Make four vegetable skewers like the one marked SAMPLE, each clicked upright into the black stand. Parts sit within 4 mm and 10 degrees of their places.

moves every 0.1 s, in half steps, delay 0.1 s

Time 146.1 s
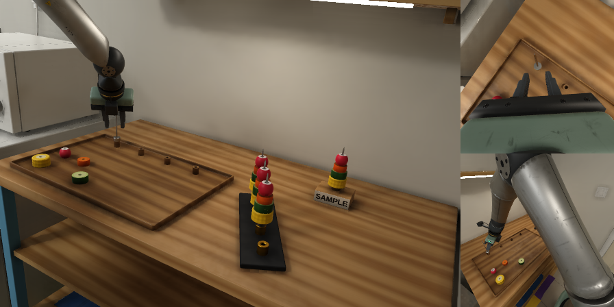C521 R420593530492587549599500516033e383483447

R499502504
hold
hold
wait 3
R499510510
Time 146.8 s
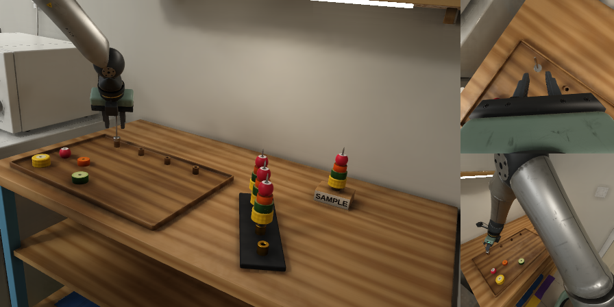C521 R420594531492587549599500516033e383483448

R499520521
R496522527
R496520524
R497522520
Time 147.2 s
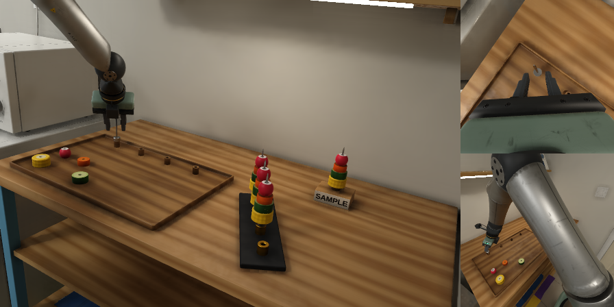C521 R419597535492587549599500516033e384486452

R499526516
R499520507
R500510503503500500467
R500506500
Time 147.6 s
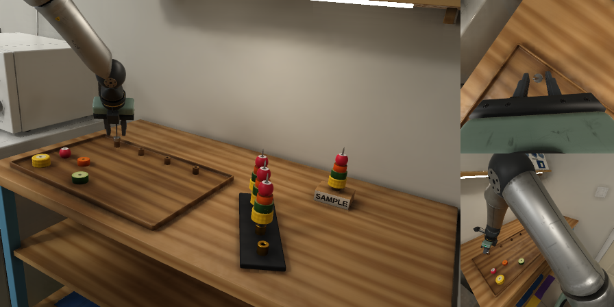C521 R419602538492587549599500516033e385489455

R501504499500500500500
hold
R499502501
hold
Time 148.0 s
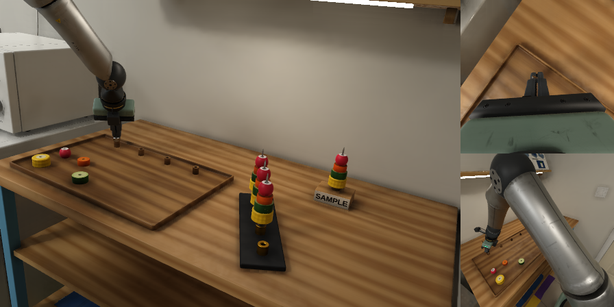C521 R419603538492586550599500516003e386490455

hold
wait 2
R500488500
R500474500
R500458500
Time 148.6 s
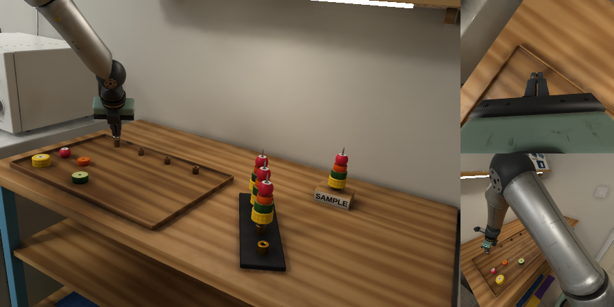C521 R419601538492586550599500516003e386489455

R503448497
R511440486
R521440470
R538450448500504500500
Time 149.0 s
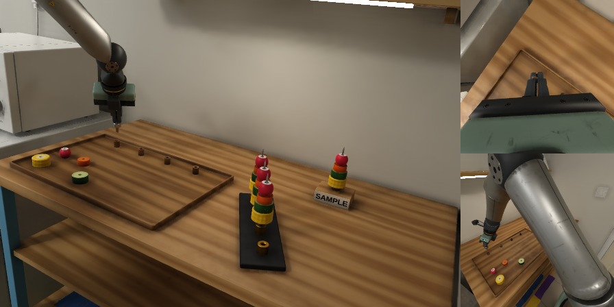C521 R420589536492586550599500516003e382484451

R552464428500508500500
R560482418499512501500
R562494415499516501500
R562498415500516500500
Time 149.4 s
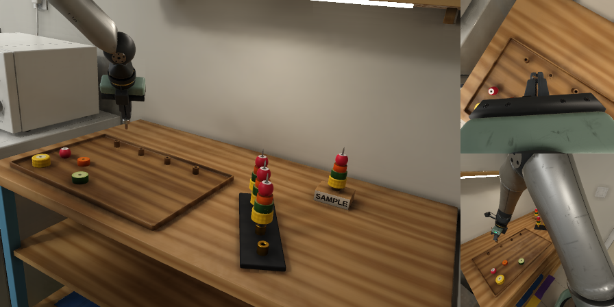C521 R432583520495587550600500509003e382479441

R562498412500518500500
R564498414500520500500
R562500415499520499500
R562498415499520499500
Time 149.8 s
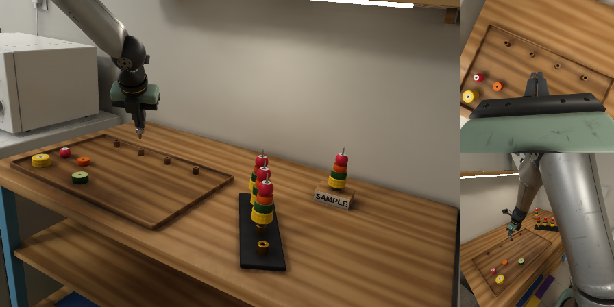C521 R446582501503586550600500494003e385476433

R564498414500522500500
R564498414500522500500
R564500414500522500500
R562498415500524500500
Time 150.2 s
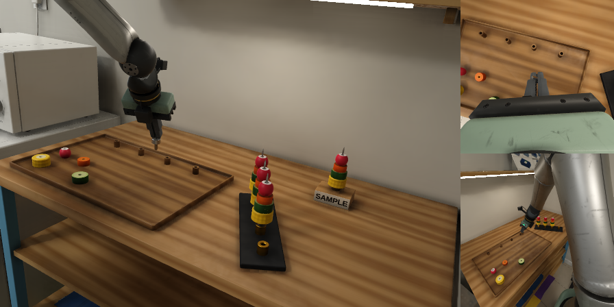C521 R460582481511586549598500478003e388474427

R564498414500524500500
R561498414500522500500
R562500412499522499500
R564500414499522499500
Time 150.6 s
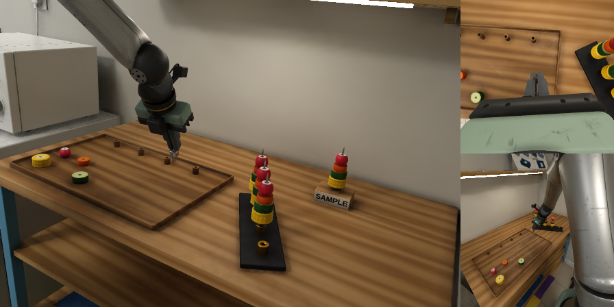C521 R472581465518586547593500463003e392475423

R562498415500522500500
R564498414500522500500
R564498414500520500500
R564498414500520500500
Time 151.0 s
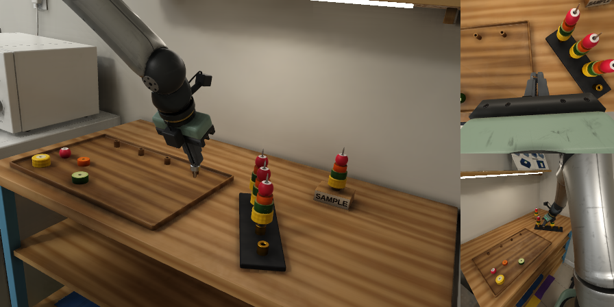C521 R488581443527587542584500446003e398477419

R561498414500518500500
R561498414499516499500
R562500415500516500500
R562504415500512500500
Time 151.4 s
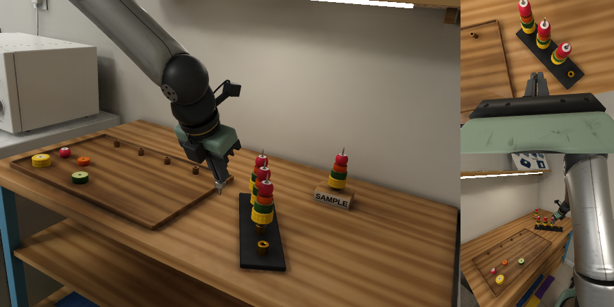C521 R502581424532587538577500436003e406482416

R561510417500506500500
R551524429
R540536446500502497500
R524540468
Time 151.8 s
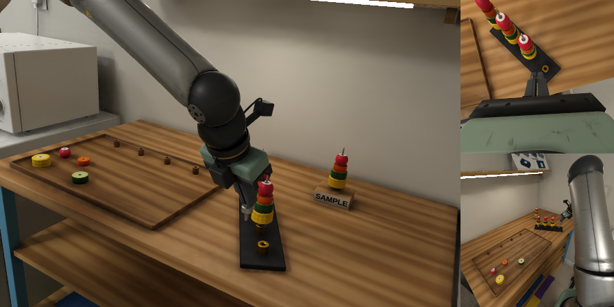C521 R513584408533587537574501432003e418490410

R510536484
R503524494500500500500
R500514497
R500508500
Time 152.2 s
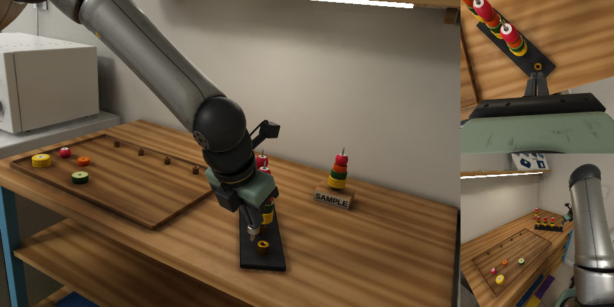C521 R517591404534586537573500432003e423495408

hold
hold
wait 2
R513504513
R523506525
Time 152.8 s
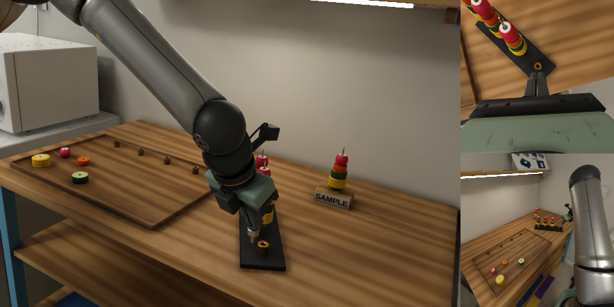C521 R517592404534586537573500432003e423495407

R525510528
R523510523
R516512516
R508514508
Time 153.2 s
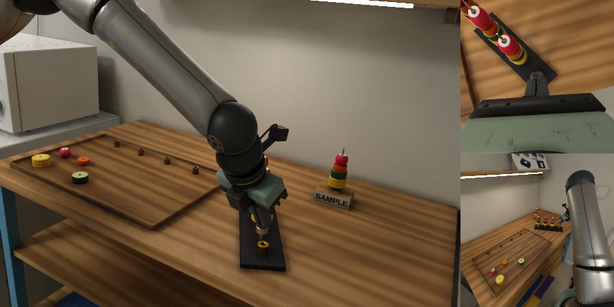C521 R522594409534587537573500432003e426499410

R501518501
R500522500
R500522500
R500524500
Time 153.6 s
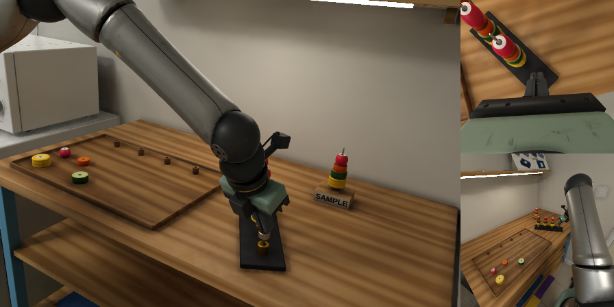C521 R523598410534587537573500432003e428501410

R501522501
R501520504
R501522504
R501526504
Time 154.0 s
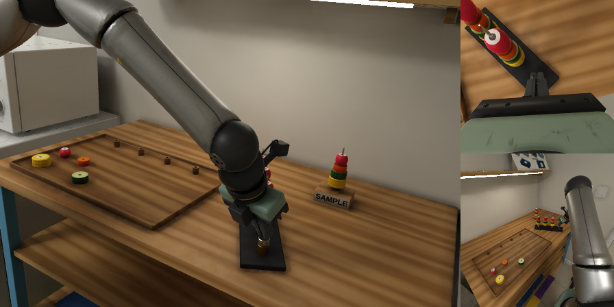C521 R523601410535586537573499432003e429503410

hold
hold
R500510503
R500498500
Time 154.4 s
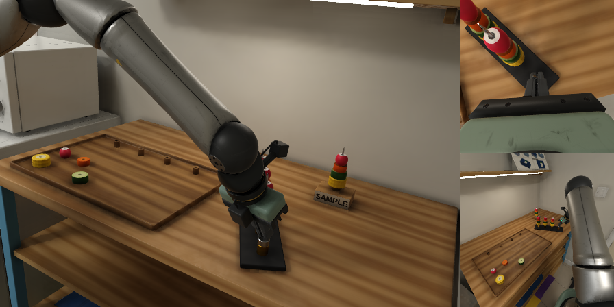C521 R523601410535586537573500432003e429503409

R499494499
hold
hold
R500494500499500501540
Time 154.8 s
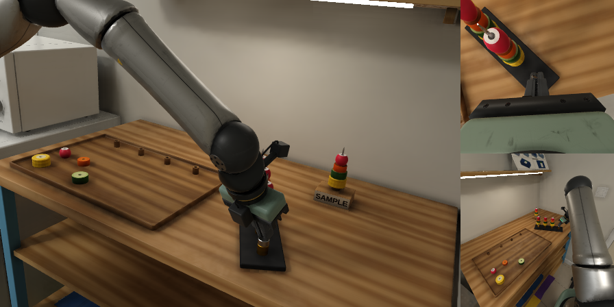C521 R523601410534586537573500432003e429503409

R500494500499500501540
R499496499499500501540
R499502499500500500519
R500502500500500500500
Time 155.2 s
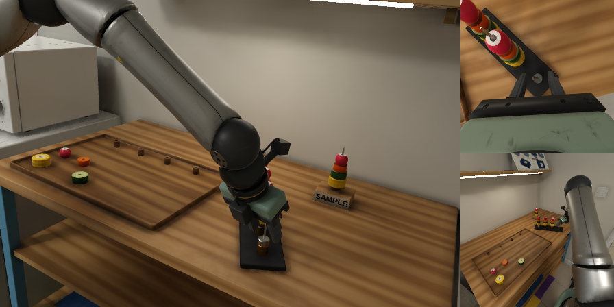C521 R523600410534587537573500432056e429502410

hold
R493498496
R479492487
R459488484
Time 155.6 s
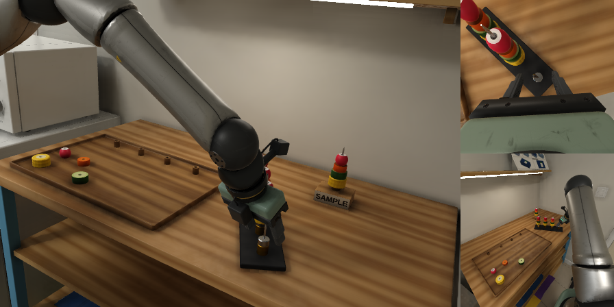C521 R522600409534587537573500432060e428502410

R439484493
R424486514500496500500
R412490537500488500500
R408494552499480501500
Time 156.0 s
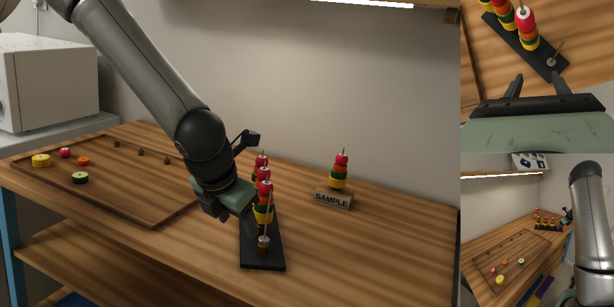C521 R507597410534586537575500434060e421492409

R407496559500476503500
R409498559501474501500
R411498561500472500500
R409498562499472501500
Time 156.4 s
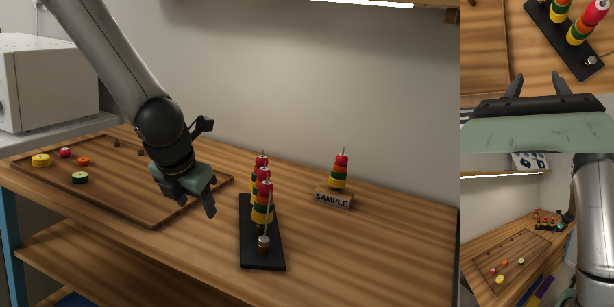C521 R487596423526586543586500448060e410483410

R409498562500470503500
R411498561501468501500
R411496561500468500500
R409496559500468500500
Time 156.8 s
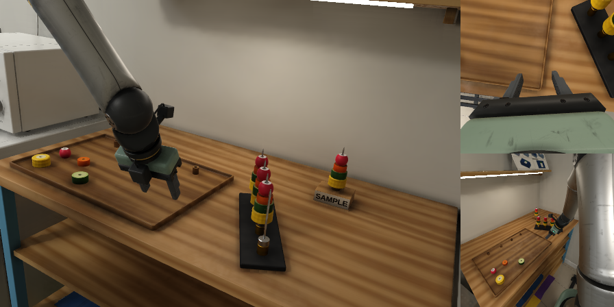C521 R467596436516587548595500469060e400477411

R409498559501466501500
R411498561500466503500
R409496562499468501500
R409496559500468500500
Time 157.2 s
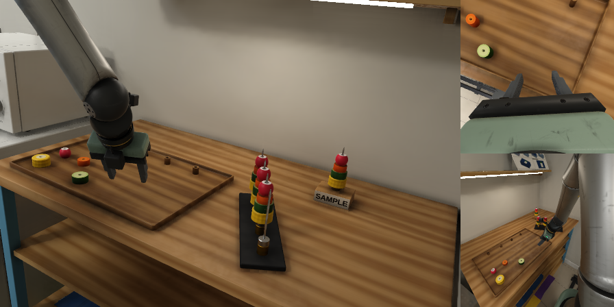C521 R449595448504587550600500491060e392473413

R411498558501468501500
R411498561501468501500
R409496559500470500500
R409496559500472500500
